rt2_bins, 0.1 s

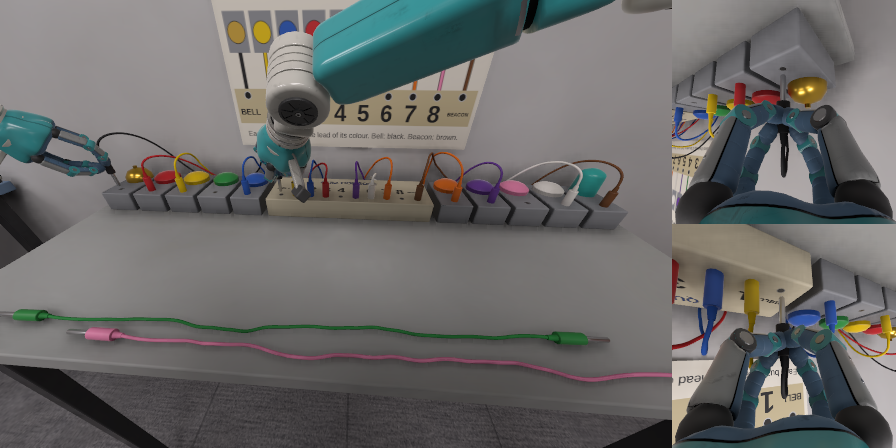R 597 109 102, 62 32 -71, 16 84 52, 5, tips 0 -4 120, 6 0 121, 0 14 121, -15 0 121. L 627 475 100, 52 -43 -73, 5 88 -48, 6, tips 0 4 120, 6 0 120, 0 -15 121, -14 0 121. Base. Head 0 35. Camera 165 0 279, 82 0 -57, 0 -100 0

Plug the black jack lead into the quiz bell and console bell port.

0 128 128 126 128 128 128 255 128 128 128 128 128 128 128 128 128 128 128 128 128 127 126 128 128 128 255 128 128 128 128 128 128 128 128 128 128 128 128 128 128 128 128 128
